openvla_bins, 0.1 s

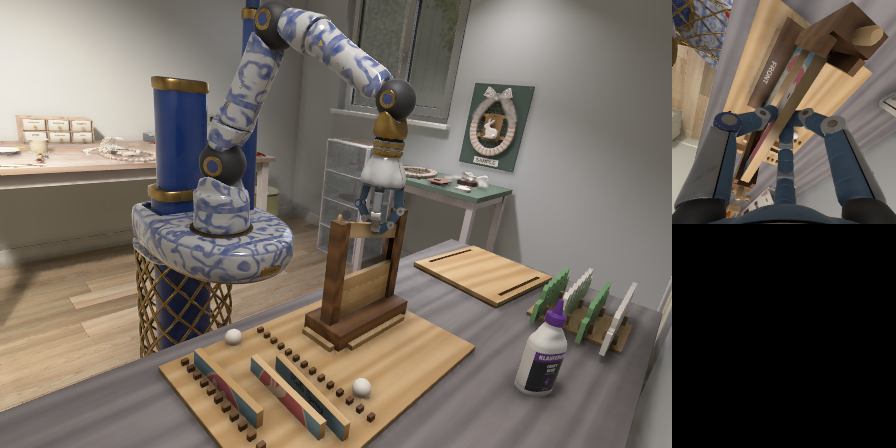R 81 8 788, -12 94 31, 72 30 -63, 8, tips 0 -16 146, 7 7 144, -7 7 143. Base. Camera 1277, 11 -94 -31

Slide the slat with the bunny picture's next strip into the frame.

127 141 132 128 128 128 0 128 128 128 128 128 128 128 128 128 128 128 128
